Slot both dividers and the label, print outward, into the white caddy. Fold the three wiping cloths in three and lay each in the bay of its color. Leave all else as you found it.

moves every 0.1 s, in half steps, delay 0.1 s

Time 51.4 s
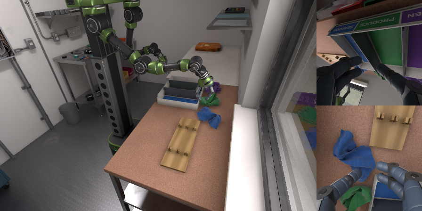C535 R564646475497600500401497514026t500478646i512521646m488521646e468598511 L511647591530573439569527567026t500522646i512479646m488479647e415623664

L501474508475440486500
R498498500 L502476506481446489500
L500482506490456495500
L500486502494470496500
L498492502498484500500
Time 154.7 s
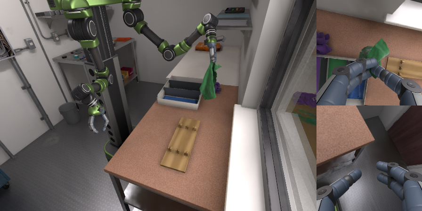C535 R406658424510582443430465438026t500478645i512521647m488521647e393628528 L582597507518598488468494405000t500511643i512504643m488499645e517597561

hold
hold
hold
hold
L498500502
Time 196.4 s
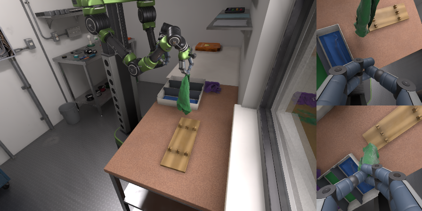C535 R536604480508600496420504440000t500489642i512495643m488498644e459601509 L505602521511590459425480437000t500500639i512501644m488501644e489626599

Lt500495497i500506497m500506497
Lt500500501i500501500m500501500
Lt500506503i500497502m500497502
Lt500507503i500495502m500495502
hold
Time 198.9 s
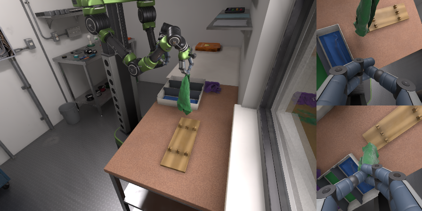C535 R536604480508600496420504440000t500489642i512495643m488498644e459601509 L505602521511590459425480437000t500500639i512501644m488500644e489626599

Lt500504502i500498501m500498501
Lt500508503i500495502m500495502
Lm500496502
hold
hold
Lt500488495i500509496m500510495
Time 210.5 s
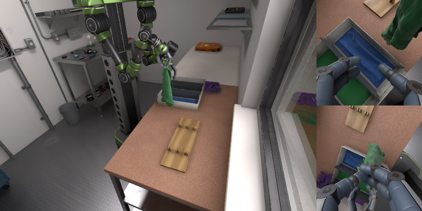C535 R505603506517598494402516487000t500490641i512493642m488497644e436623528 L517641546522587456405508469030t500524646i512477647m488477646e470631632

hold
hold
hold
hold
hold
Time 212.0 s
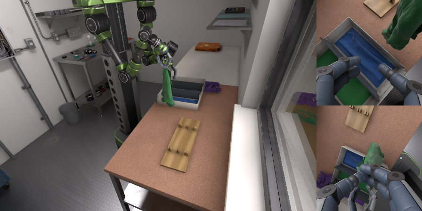C535 R505603506517598494402516487000t500490641i512493642m488497644e436623528 L517641546522587456405508469030t500524646i512477647m488477646e470631632

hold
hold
R498500502
R496510498502500504500
R496522494502500506500
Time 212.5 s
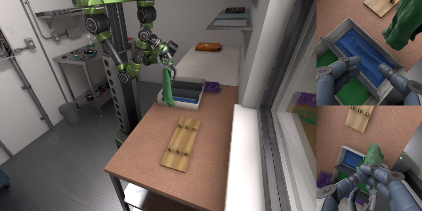C535 R505603506517598494402516487000t500490641i512493642m488497644e435623528 L517641546522587456405508469030t500524646i512477647m488477646e470631632

R493546488505500512500
R491566481507502518500
R486586469507502520500
R481600459507502520500
R475604448505500516500
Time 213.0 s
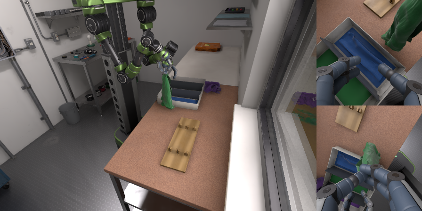C535 R503613503508600498401507488000t500490641i512493642m488497644e432624529 L517641546522587456405508469030t500524646i512477647m488477646e470631632

R470602442505500510500
R468598434
R467596430
R465596426
R465594424
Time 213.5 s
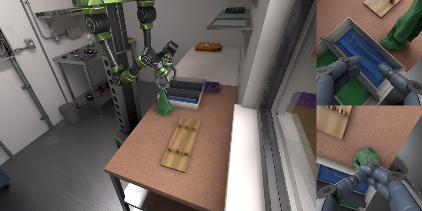C535 R497635490500600501401500488000t500490641i512493642m488497644e422628530 L517641546522587456405508469030t500524646i512477647m488477646e470631632

R463590422
R463586420
R460580414
R460574410
R458568406
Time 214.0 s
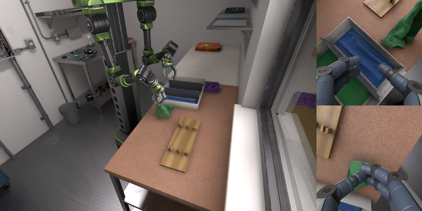C535 R490655473500600501401500488000t500490641i512493642m488497644e416629529 L517641546522587456405508469030t500524646i512477647m488477646e470631632

R458566405
R456564403
R458562405
R460558414
R465550426
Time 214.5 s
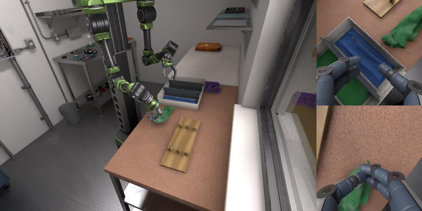C535 R481670452500600501401501488000t500490641i512493642m488497644e416627521 L517641546523587456405508469030t500524646i512477647m488477646e470631632

R474536446
R482524463
R491512483
hold
hold
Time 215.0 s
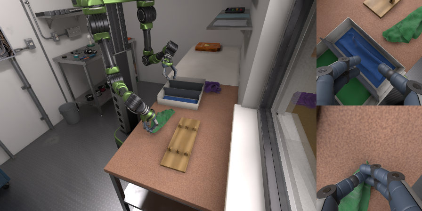C535 R475678440500600501401501488000t500490641i512493642m488497644e417624514 L517641546523587456405508469030t500524646i512477647m488477646e470631632

hold
hold
L497504492502504500500t500499500
L492512476504506500500t500494498i500504499m500503499
L487526453508512501500t500498500i500502500m500502500
L479538429510516503500t500494498i500505499m500504499
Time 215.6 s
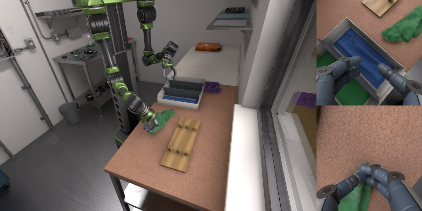C535 R475678440500600500401501488000t500490641i512493642m488497644e417624514 L516642543522587457405509471026t500521645i512479646m488478646e471631631

L474550405514522505500t500501501i500500501m500500501
L469556390516524505500
L466560382520526505500t500503501
L464560380522528505500i500499500
L464562380524528504500
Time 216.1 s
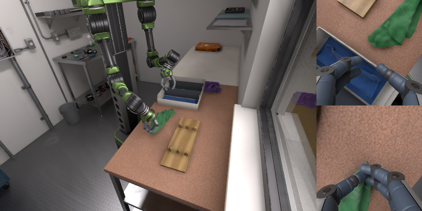C535 R476679440500600500401500488000t500490641i512493642m488497644e417624514 L511654522512593465401508488026t500522646i512479647m488478647e481631617

L466562382526528504500
L466562380528528504500
L466560382528528502500
L469556390526526500500
L472550406522522499500
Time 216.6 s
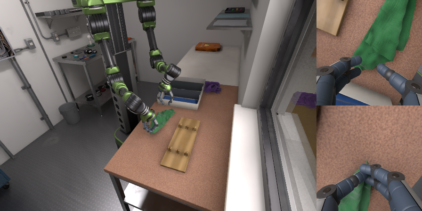C535 R475679440500600500401500488000t500490641i512493642m488497644e417624514 L503668495504599484401506511026t500522646i512479647m488478647e489622587

L478536431516516499500
L483524457510512499500
L491512481
L498504494
hold
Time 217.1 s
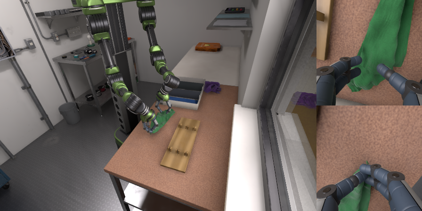C535 R475679440500600501401501488000t500490641i512493642m488497644e417624514 L499675483504600494402505521026t500522646i512479647m488478647e492608566

hold
hold
hold
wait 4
L500512504502500502500
L498528504504502502500
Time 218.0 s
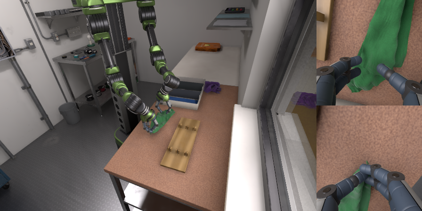C535 R475679440500600501401501488000t500490641i512493642m488497644e417624514 L499675483504600494402505521026t500522646i512479647m488478647e492608566

L496550504506502502500
L496560502506502502500
L496558504
L498546504502500500500
L500532504
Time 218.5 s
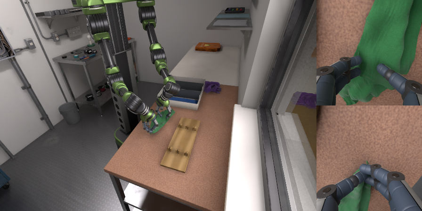C535 R475679440500600501401501488000t500490641i512493642m488497644e417624514 L499686483502600498403503523026t500522646i512479647m488478647e493602560

L500518504
hold
Lm500501500
hold
hold
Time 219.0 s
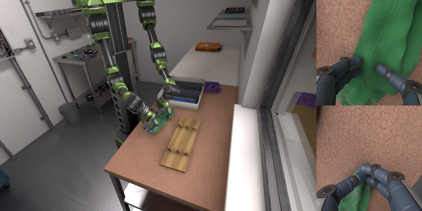C535 R475678440501600500401501488000t500490641i512493642m488497644e417624514 L499688483502600498403502523026t500521645i512479647m488479647e494599557

L500506504t500501501
L500502504m500501499
L500500504t500502501
L500498504t500498501i500505500m500505500
Lt500496501i500506500
Lt500495500
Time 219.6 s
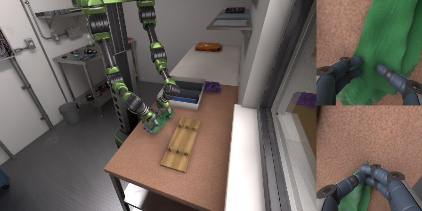C535 R475679440500600501401501488000t500490641i512493642m488497644e417624514 L499688483502600498403502523025t500522645i512480647m488480646e494599558

Lt500494500i500506500m500505500
Lt500494500i500506500m500505500
Lt500494500i500506500m500505500
Lt500494500i500506500m500505500
Lt500494500i500506500m500506500
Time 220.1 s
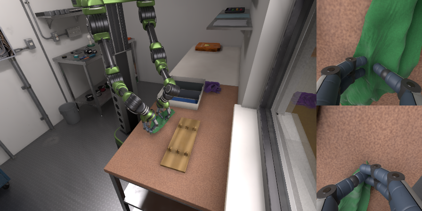C535 R475679440500600501401501488000t500490641i512493642m488497644e417624514 L499688483502600498403503522010t500515646i512488647m488487647e493600558

Lt500494499i500507499m500506499
Lt500493499i500507499m500507499
Lt500493499i500507499m500507499
Lt500498499
Lt500496498i500503498m500504498
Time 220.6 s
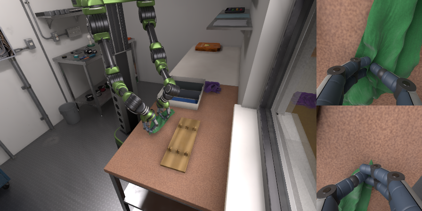C535 R475679440501600501401501488000t500490641i512493642m488497644e417624514 L499688483503600498403503522000t500510647i512494648m488491648e493600558

Lt500483492i500513494m500513494
Lt500472484i500521488m500521488
Lt500465477i500528483m500528484
hold
hold
hold
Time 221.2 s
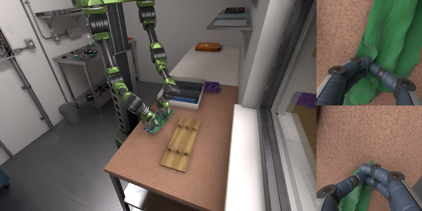C535 R475679440501600501401501488000t500490641i512493642m488497644e417624514 L499688483503600498403503522000t500509646i512495647m488493647e493600558

L500488504
R500496502 L500476504
R500492502 L504456504i500527484
R500488502 L508442501
R500484502 L512438499t500468479
R500484502 L512448497
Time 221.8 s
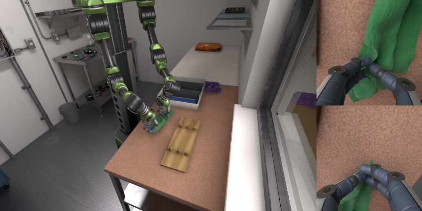C535 R475678440500600501401501488000t500490641i512493642m488497644e417624514 L499682483503600498403503522000t500507645i512495647m488495646e493603561

L508468499
L504484502
hold
hold
hold
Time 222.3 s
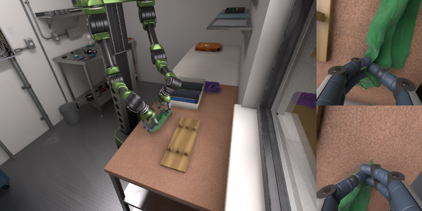C535 R476676439501600501401501488000t500490641i512493642m488497644e417624514 L501675482503600498403503522000t500507645i512495647m488495646e493603562

hold
hold
R500498504
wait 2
L508502497496500500500
L518510493490502499500
L533522484482502497500
L544534475474500496500
L552544471470500496500
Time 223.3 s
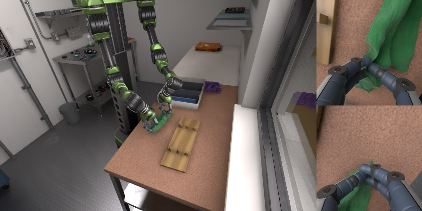C535 R476676440501600501401501488000t500490641i512493642m488497644e417624514 L504677480503600493403505523000t500507645i512495647m488495646e495603562

L554548470468500494500
L543542477472500494500
L527530486480500495500t500469479m500525486
L514516493488500497500t500478487i500518490m500516491
Lt500498496i500499497m500499497
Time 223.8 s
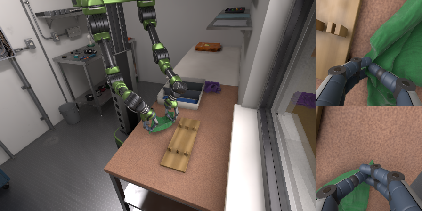C535 R476676440500600501401501488000t500490641i512493642m488497644e417624514 L513686474506596474403512521000t500507645i512495647m488495646e499602562

Lt500512500i500486499m500487500
Lt500515501i500484500m500485501
Lt500515502i500485501m500486501
Lt500506501i500493501m500494501
Lt500501500i500498500
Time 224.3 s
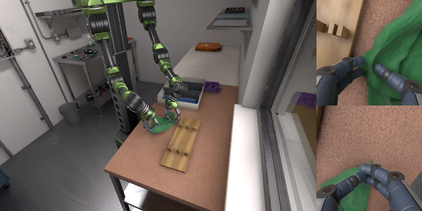C535 R476676440500600501401501488000t500490641i512493642m488497644e417624514 L514688473507595471403514521022t500520645i512481646m488481646e499602562

L498496504t500502500i500498500m500498500
L496488504502500500500t500503500i500498500
L494476506506500502500
L489456511512500503500t500501500m500499500
L479444517518500505500
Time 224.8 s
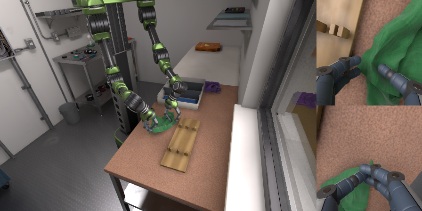C535 R476676440500600501401501488000t500490641i512493642m488497644e417624514 L514686473507596473403513521030t500524645i512478646m488478646e499603563

L462438527522500507500
L442444538524500506500
L423456549524500506500
L411470556522500505500
L411480556520500505500
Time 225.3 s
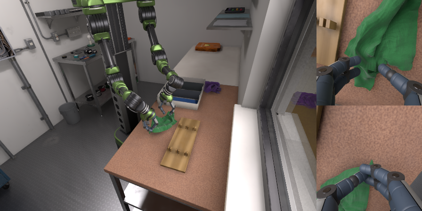C535 R476676440500600501401501488000t500490641i512493642m488497644e417624514 L503674480503599489403505523030t500524645i512477646m488477646e494606564

L421486549516500505500
L440488536512500503500
L460492527508500503500
L479496515
L491498509
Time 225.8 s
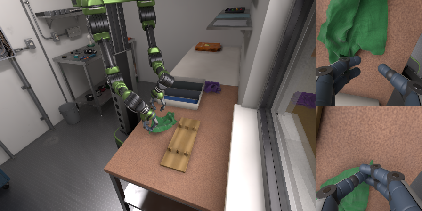C535 R476676440501600501401501488000t500490641i512493642m488497644e417624514 L489672489500600499403500523030t500524645i512477646m488477646e487612570

hold
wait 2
R494500496 L498500500
R485504489 L494502496
R477508477 L487504491
R468512470 L483506485502500498500
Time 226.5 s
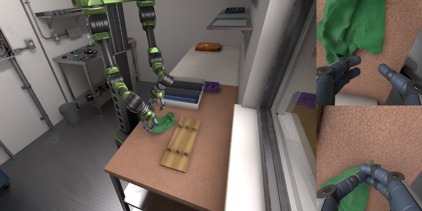C535 R475676439500600501401501488000t500490641i512493642m488497644e417624513 L488672489500600500403500523030t500524645i512477646m488477646e487612570

R464514464 L483506483
R464514464 L483508485
R470512468 L485506489
R476508475 L488504493
L494502496
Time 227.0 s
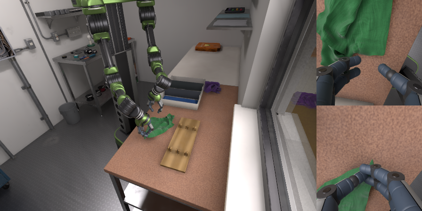C535 R468679432501600501401501488000t500490641i512493642m488497644e416622508 L484674486501600501403500523030t500524645i512477646m488477646e486609566

R494500496
hold
hold
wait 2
L492510495498500500500
L483524485496500498500
